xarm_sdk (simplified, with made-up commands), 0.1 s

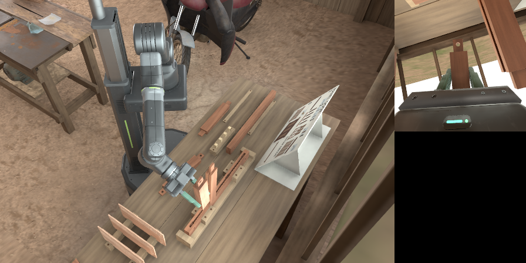R 213 -711 1044, 73 -49 -48, 63 75 19, 40. Base. Camera 193 -1267 2072, 1 63 -77, 100 -4 -1
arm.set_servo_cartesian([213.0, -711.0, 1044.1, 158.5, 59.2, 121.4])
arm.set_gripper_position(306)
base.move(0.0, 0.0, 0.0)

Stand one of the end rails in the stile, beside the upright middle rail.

arm.set_servo_cartesian([186.8, -715.2, 998.0, 169.7, 63.3, 132.9])
arm.set_gripper_position(4)
base.move(0.1, 0.1, 0.0)
